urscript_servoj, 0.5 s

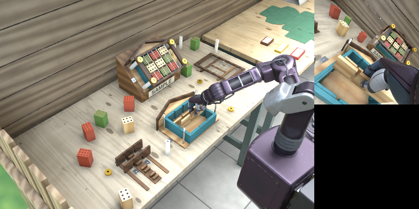R joints 101 43 -121 108 -129 50 -103, 539 -129 103, 0 -1 -100, 99 15 0, 2, tips 12 31 104, 21 45 105, 3 46 105, -8 35 48, -17 32 45. Torso joints 663. Base. Camera -187 591 1076, 60 -43 -67, -58 -81 0
servoj([1.7708, 0.7436, -2.1057, 1.8931, -2.2499, 0.8788, -1.8026])
rq_move(249)
set_thumb([0.012, 0.031, 0.104])
set_index([0.021, 0.045, 0.105])
set_middle([0.003, 0.046, 0.105])
set_ring([-0.008, 0.035, 0.048])
set_little([-0.017, 0.032, 0.045])
set_torso([0.663])
set_base([0.000, 0.000, 0.0000])

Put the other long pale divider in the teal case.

servoj([1.7369, 0.7632, -2.1017, 1.8808, -2.2732, 0.8333, -1.7956])
rq_move(255)
set_thumb([0.017, 0.062, 0.088])
set_index([0.016, 0.030, 0.098])
set_middle([0.004, 0.032, 0.097])
set_little([-0.016, 0.032, 0.046])
set_base([0.000, 0.000, 0.0001])
